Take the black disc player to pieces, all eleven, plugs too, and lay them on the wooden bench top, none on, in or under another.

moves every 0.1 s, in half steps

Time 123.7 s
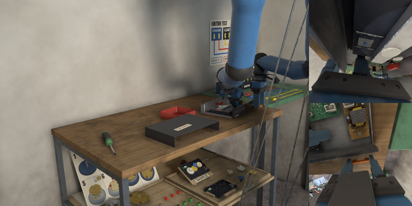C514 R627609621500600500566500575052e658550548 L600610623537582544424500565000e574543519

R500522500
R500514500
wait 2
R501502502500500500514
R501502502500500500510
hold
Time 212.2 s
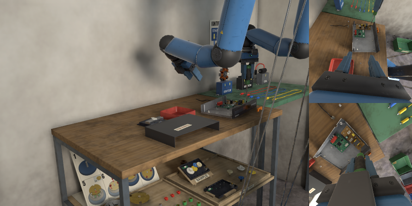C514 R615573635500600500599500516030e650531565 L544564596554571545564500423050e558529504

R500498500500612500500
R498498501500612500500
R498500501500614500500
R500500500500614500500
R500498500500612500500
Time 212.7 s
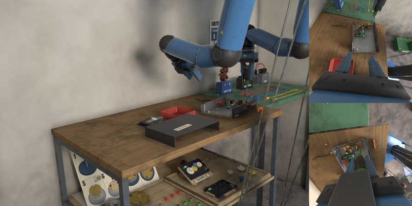C514 R615573635500600500561500421030e650531565 L544564596554571545564500423050e558529504

R500500500500604500500
R500506500500566500500
R500512500502516499500
R500510500502456499500
R501504498500410500500
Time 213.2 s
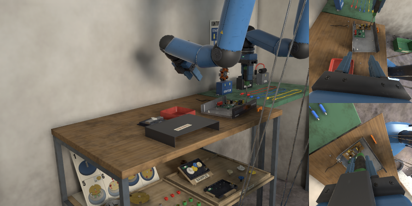C514 R615575636500600500548500412030e650531565 L544564595554571545564500423050e558529504

R501504498500390500500
R502504499500386500500
R502504499498386501500
R502504499498384499500
R500504500499384498500
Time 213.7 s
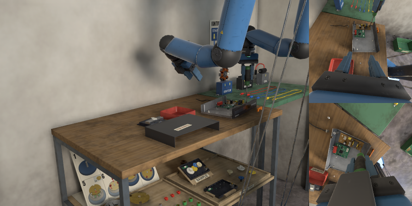C514 R615575635500600500600500501030e650531565 L544564595554571545564500423050e558529504

R502504499500386500500
R502504499500386500500
R502504499500384500500
R500504500500386500500
R500504500500386500500
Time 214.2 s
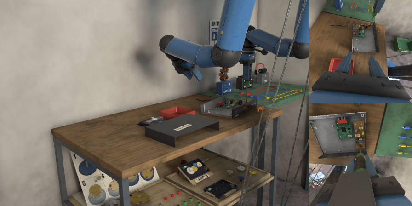C514 R615575635500600500556500583030e650531565 L544564595554571545564500423050e558529504

R501504502500384500500
R501504502500384500500
R500504500500386500500
R500504500500386500500
R500504500500384500500
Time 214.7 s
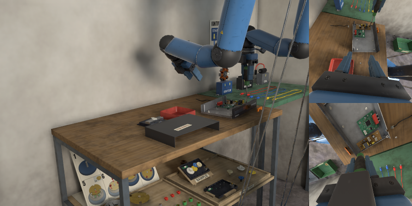C514 R615575636500600500444500583030e650531565 L544564595554571545564500423050e558529504

R500504500500384500500
R500504500500386500500
R500504500500386500500
R500504500500386500500
R500504500500394500500
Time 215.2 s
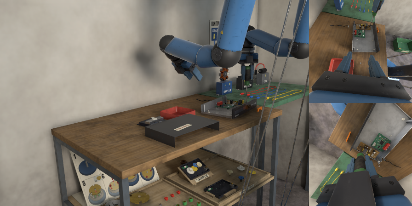C514 R615575636500600500400500491030e649531565 L544564595554571545564500423050e558529504

R500504500500432500500
hold
hold
hold
R500496500
R500488500500506500500
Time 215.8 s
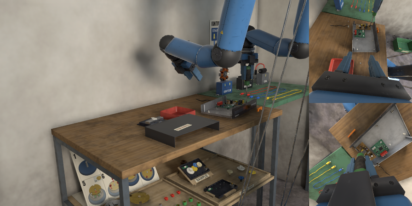C514 R615575636500600500404500472030e649531565 L544564595554571545564500423050e558529504

R500490500500546500500
R502496499500590500500
R502498499500610500500
R502498499500614500500
R500498500500612500500
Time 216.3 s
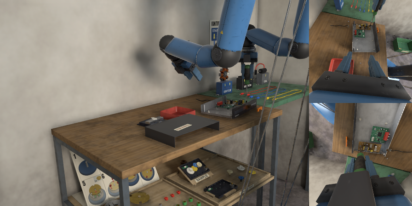C514 R615573636500600500407500538030e649531566 L544564595554571545564500423050e558529504

R499498498500612500500
R499500498500614500500
R501500498500614500500
R502498499500612500500
R500498500500612500500
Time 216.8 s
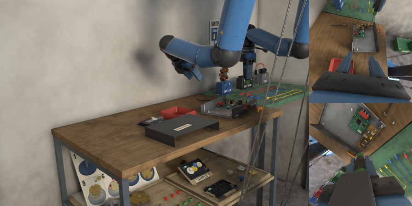C514 R615573636500600500490500599030e650531565 L544564596554571545564500423050e558529504

R499500498500614500500
R499500498500614500500
R500498500500612500500
R500498500500612500500
R499500498500614500500
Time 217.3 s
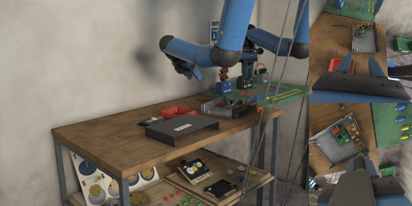C514 R615573636500600500588500547030e650531565 L544564596554571545564500423050e558529504

R499500498500614500500
R498498501500612500500
R498498501500614500500
R500500500500614500500
R500500500500612500500
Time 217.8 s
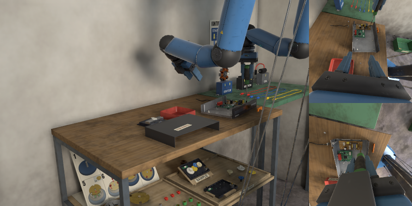C514 R615573635500600500583500444030e649531565 L544564596554571545564500423050e558529504

R500498500500612500500
R500500500500606500500
R500506500500566500500
R500512500502516499500
R500510500502456499500
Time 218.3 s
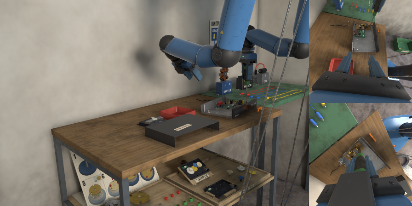C514 R615575636500600500528500404030e650531565 L544564596554571545564500423050e558529504

R501504498500410500500
R501504498500390500500
R502504499498384501500
R500504500498384501500
R502504499500384500500
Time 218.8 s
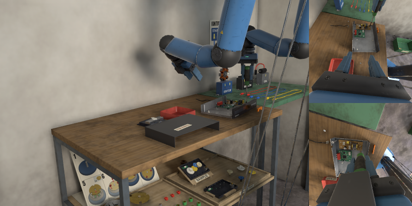C514 R615575636500600500595500469030e650531565 L544564595554571545564500423050e558529504

R501504498500384500500
R502504499500386500500
R500504500499386498500
R500504500499384498500
R502504499500384500500
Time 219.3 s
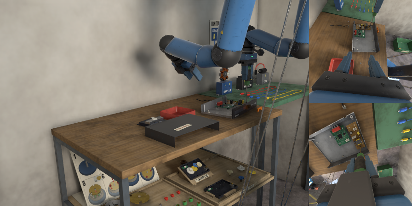C514 R615575635500600500572500569030e650531565 L544564595554571545564500423050e558529504

R502504499500386500500
R502504501500384500500
R501504502500384500500
R500504500500384500500
R500504500500384500500
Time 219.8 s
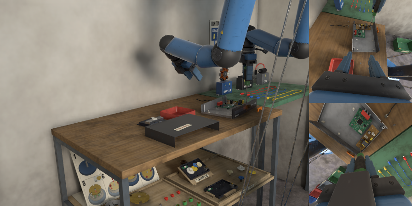C514 R615575636500600500473500596030e650531565 L544564595554571545564500423050e558529504

R500504500500384500500
R500504500500386500500
R500504500500386500500
R500504500500384500500
R500504500500384500500
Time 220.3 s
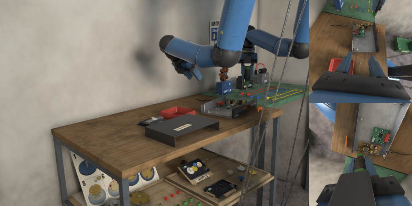C514 R615575636500600500402500522030e650531565 L544564595554571545564500423050e558529504

R500504500500392500500
R500504500500434500500
R500504500500476500500
hold
hold
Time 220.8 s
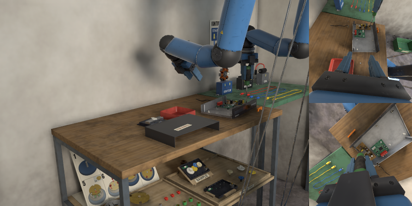C514 R615575636500600500404500472030e649531565 L544564595554571545564500423050e558529504

R500496500
R500488500500506500500
R500488500500544500500
R502494499500584500500
R502498499500600500500
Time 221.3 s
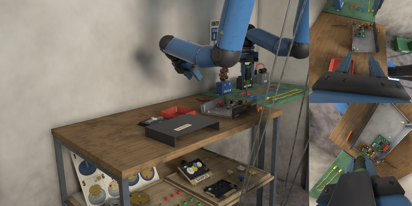C514 R615573636500600500400500504030e649531566 L544564596554571545564500423050e558529504

R501500498500602500500
R499500498500604500500
R500500500500604500500
R500498500500604500500
R502498499500604500500
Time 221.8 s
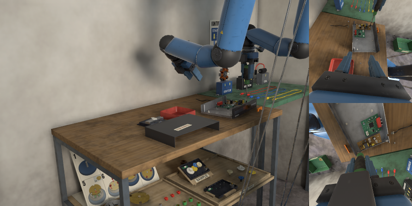C514 R615573636500600500448500586030e650531565 L544564596554571545564500423050e558529504

R501500498500604500500
R499500498500604500500
R499498498500604500500
R500498500500604500500
R500500500500604500500
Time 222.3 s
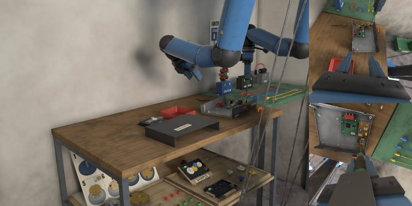C514 R615573635500600500543500590030e650531565 L544564595554571545564500423050e558529504

R500500500500604500500
R499498498500604500500
R499500498500596500500
R500506500500560500500
R500512500500514500500
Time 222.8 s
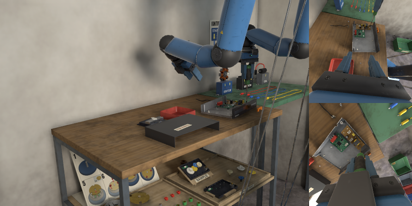C514 R615574635500600500596500527030e650531565 L544564595554571545564500423050e558529504

R500510500500460500500
R502504499500416500500
R502502499500398500500
R502502499500394500500
R500502500499394498500
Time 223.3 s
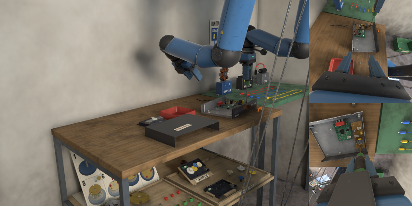C514 R615575635500600500564500577030e650531565 L544564595554571545564500423050e558529504

R500504500499394498500
R500504500500394500500
R502504499500394500500
R502502499500394500500
R501502502500396500500
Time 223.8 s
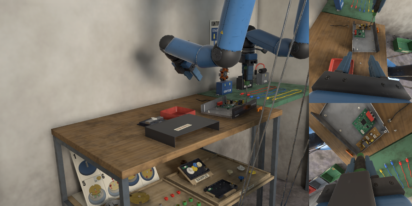C514 R615575636500600500461500592030e650531565 L544564595554571545564500423050e558529504

R501502502499394498500
R500502500500394500500
R500502500500394500500
R500502500500394500500
R500502500500394500500
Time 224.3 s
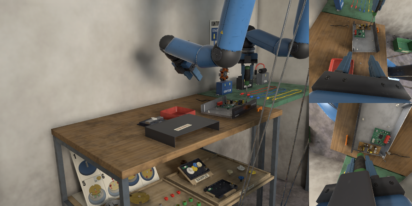C514 R615575636500600500402500518030e649531565 L544564595554571545564500423050e558529504

R499502498500402500500
R499502498500440500500
R500502500500478500500
hold
hold
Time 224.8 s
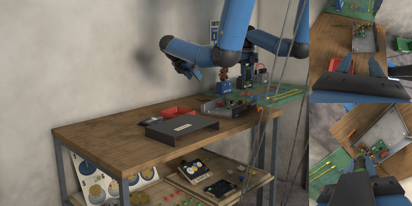C514 R615575636500600500404500471030e649531565 L544564595554571545564500423050e558529504

R500476500
R500448500
R496442499502506501500
R490452494505516503500
R478472489503536503500
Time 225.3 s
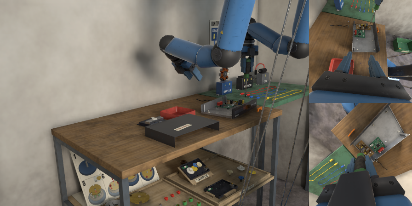C514 R614564635499600502403500477030e649531566 L544564596554571545564500423050e558529504

R464490483501556502500
R453498478499576502500
R445500473497590503500
R442500470497596503500
R442500468497598503500
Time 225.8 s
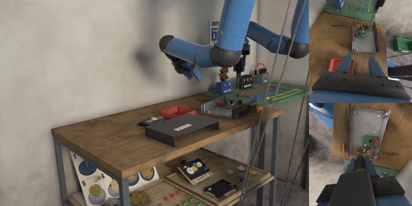C514 R601563629499600502412498548030e646530567 L544564596554571545564500423050e558529504

R442500470499598502500
R442498470497596503500
R440500469494596502500
R439502467488594503500
R437506467480584511500
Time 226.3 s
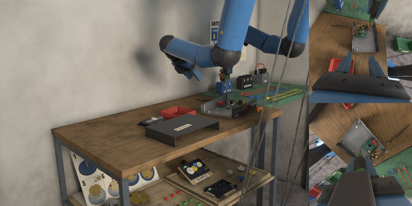C514 R584563620498600499484501599030e640529568 L544564595554571545564500423050e558529504

R437510467474572519500
R439512467469562523500
R441512466465554524500
R442510468461550523500
R440510469458550522500
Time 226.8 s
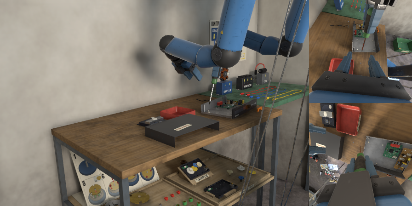C514 R568567611473593476537533587030e639529570 L544564595554571545564500423050e558529504

R440510469455548518500
R444508469455544516500 L500502500
R454504477462536512500 L510512508
R469504484471524508500 L521526515
R483502492483512505500 L526532520
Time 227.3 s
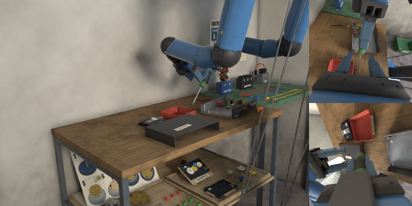C514 R554569603451577458557564551030e639529571 L546567597554571545564500423050e559529505

L528534521
L526532520
L521526517
L511514510
L503504503
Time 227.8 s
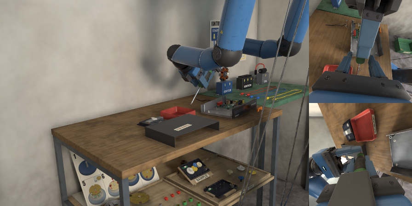C514 R553569603449575457558566548030e639529571 L552574602554571545564500423050e560528507

hold
hold
R500498500500502500500 L499498498500500500460
L499500498500500500460
L500500500500500500460
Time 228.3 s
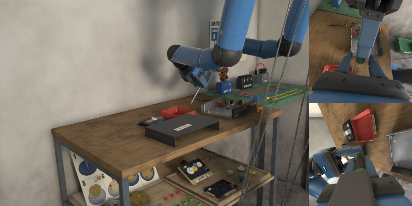C514 R553569603449575458558566548030e639529571 L552574602554571545564500423045e560528506

hold
L500498500500500500463
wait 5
R502500499500500500522
hold
hold
hold
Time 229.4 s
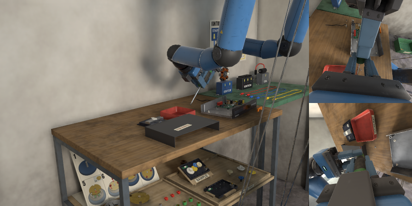C514 R553569603449575458558566547030e639529571 L552574602554571545564500423026e560528507

hold
hold
R505490505
R518472514
R531454525
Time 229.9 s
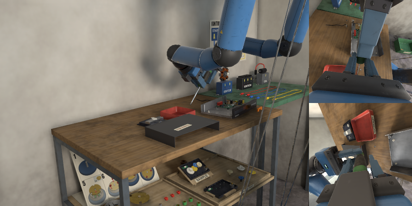C514 R555566605449575458558566548052e639529571 L552574602554571545564500423026e560528507

R540442533 L502500499
R540442533
R531454525
R519470516500498500500
hold
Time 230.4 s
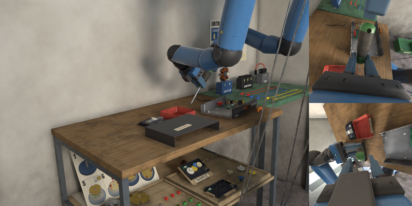C514 R564553612449575458558566548052e640528574 L552574602554571545564500423026e560528507

hold
hold
R502498499
R502500501502500499468 L497498497
R510510506505500495500 L479500483494494500500
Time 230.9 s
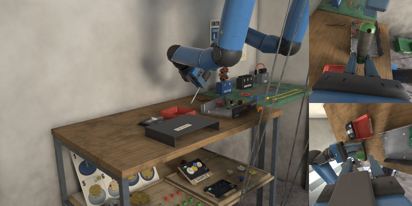C514 R564553612449575458558566548052e640528574 L552574602554571545564500423026e560528506

R517520510510498489500 L457504464485488500500
R526530514517496485500 L437506449480484501500
R534538518521494480500 L423506438476480502500
R539544521523494477500 L418506433474478503500
R539546523523494477500 L418506433474478505500
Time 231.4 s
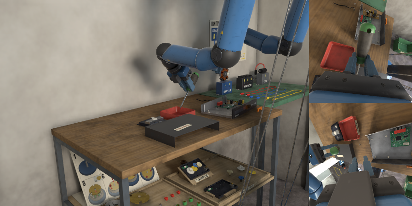C514 R572562617463588469564548560020e641529573 L534576588547579539576487436026e558529503

R541546522525494477500 L418506433474476505500
R542544524524494475500 L418506433476476504500
R542542524522494475500 L418506433476476504500
R539542523522492475500 L416506434477474506500
R537540521522492475500 L416506434477474508500
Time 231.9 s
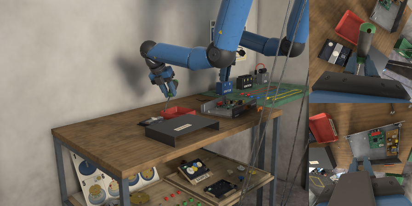C514 R583575623486598488568518571020e642529570 L512578569535589530589479459026e553528501

R534534520519494478500 L415506432477474508500
R529526517514496484500 L415506432477474508500
R520518511511498489500 L418506433479474508500
R510510506507498494500 L416504434480472510500
L415506432480472510500
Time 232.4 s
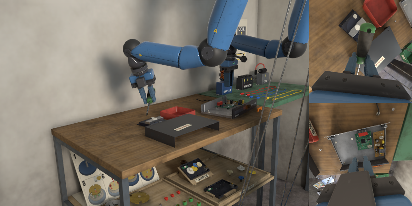C514 R589581627499600500566500575020e643530568 L491579552524595520596479484026e545526500

L415504432482472511500
L416504434483472513500
L416504434485472512500
L415504432485472512500
L416502434485472512500
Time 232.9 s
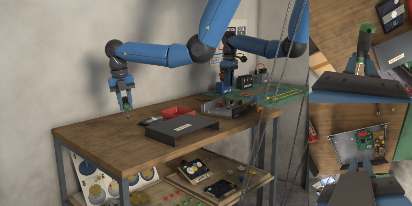C514 R589581627500600500566500575020e643530568 L466581532510599508598489516026e535523499

L419502437485472514500
L434502447489478513500
L453500463492484510500
L474498480
hold
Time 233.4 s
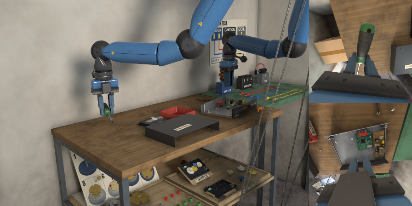C514 R589581627500600500566500575020e643530568 L451582519500600500594500534026e528519498

hold
hold
hold
hold
R500504500 L500504500
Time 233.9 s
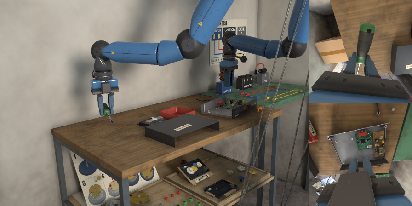C514 R589581627500600500566500575020e643530568 L451582519500600500594500534026e528519498

R500516500e500516500 L500516500e498516501
R500532500e500534500 L500532500e498534501
R500544500e500542500 L500544500e500542500
R500548500e500540500 L500548500e498540501
R500546500e500540500 L500544500e498538501
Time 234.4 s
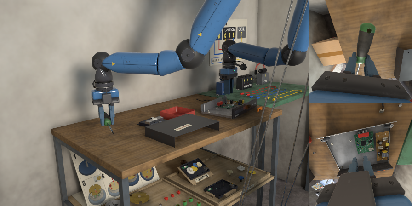C514 R589592627500600500566500575020e643538568 L451593519500600500594500534026e527527498

R502540499e500540500 L500540500e500540500
R502536499e500540500 L500536500e500540500
R502528499e498540501 L502528499e500540500
R500514500e499528502 Le500528500
hold
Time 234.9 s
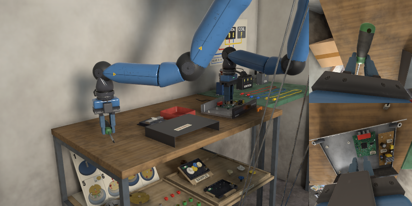C514 R589599627500600500566500575020e643548568 L451600519500600500594500534026e528537498

L500498500
hold
hold
L500524500
L500548500
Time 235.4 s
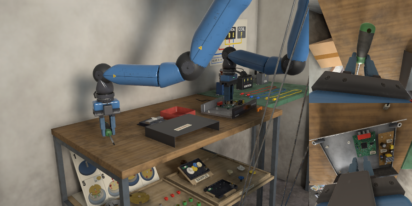C514 R589599627500600500566500575020e643548568 L451604519500600500594500534026e527537498

L500548500
L500538500
L502526499
L502516499
hold
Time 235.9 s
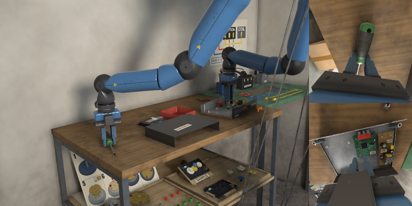C514 R589599627500600500566500575020e643548568 L451612519500600500594500534026e526536498

hold
hold
L500500500500500500522
hold
hold
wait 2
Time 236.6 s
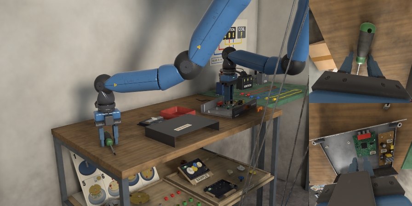C514 R589599627500600500566500575020e643548568 L451612519500600500594500534048e526536498

hold
L500500500
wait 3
L500470500
L500436500
L500410500
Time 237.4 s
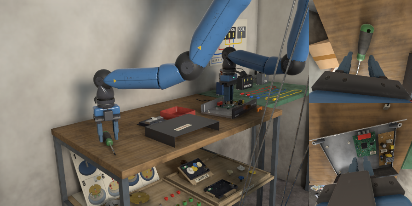C514 R589599627500600500566500575020e643548568 L450605520499600500594500534048e527537498

L502400499
L502412499
L500436500
L498466501
hold
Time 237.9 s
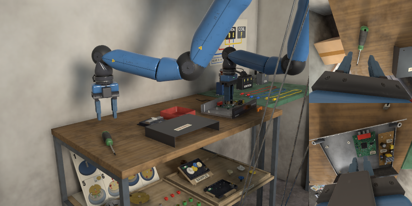C514 R589599627500600500566500575020e643548568 L451586520499600500594501534048e527537498

hold
L502498499
L502498499
R500502500
R499516498
